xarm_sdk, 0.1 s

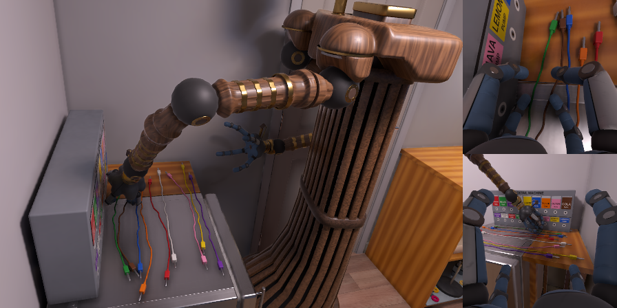R 318 -180 155, 88 45 17, 44 -59 -68, 195, tips 0 -110 179, 109 0 179, 0 109 179, -109 0 179. L 759 52 43, 31 -58 -75, -61 -73 31, 62, tips 0 41 179, 41 0 179, 0 -40 178, -41 0 179. Base. Camera 485 1170 810, -11 -88 -45, -99 7 10
right.set_servo_cartesian([318.1, -180.4, 155.1, -75.9, -45.6, -72.9])
right.set_gripper_position(850)
right.move_thumb(0.0, -109.6, 178.9)
right.move_index(109.4, 0.0, 179.0)
right.move_middle(0.0, 109.4, 179.0)
right.move_ring(-109.4, 0.0, 179.0)
left.set_servo_cartesian([759.3, 52.0, 42.6, 157.5, -35.5, -26.1])
left.set_gripper_position(268)
left.move_thumb(0.0, 40.9, 178.6)
left.move_index(40.7, -0.3, 178.9)
left.move_middle(-0.1, -40.4, 178.5)
left.move_ring(-40.6, 0.1, 178.5)
base.move(0.0, 0.0, 0.0)

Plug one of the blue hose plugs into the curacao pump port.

right.set_servo_cartesian([318.1, -180.5, 155.1, -75.8, -45.5, -73.0])
left.set_servo_cartesian([758.4, 57.7, 48.6, 157.5, -35.4, -26.1])
left.set_gripper_position(270)
left.move_thumb(0.0, 40.6, 178.5)
left.move_index(40.9, -0.4, 178.9)
left.move_middle(-0.1, -41.4, 178.7)
left.move_ring(-41.0, 0.0, 178.6)
base.move(0.0, -0.1, 0.0)
